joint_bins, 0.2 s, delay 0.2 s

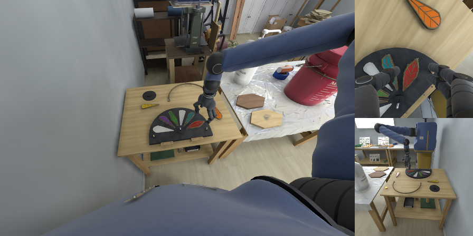R joints 105 43 -119 126 -69 -2 -49, 594 -210 96, 0 0 -100, -78 -63 1, 69, tips 0 -46 176, 15 45 178, -15 45 178. Torso joints 697. Base. Head -4 54. Camera 130 -10 723, 59 -4 -81, -7 -100 0

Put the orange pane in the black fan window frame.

133 136 121 120 130 131 56 117 128 128 128 128 128 128 128 128 128 128 128 128 128 128 128
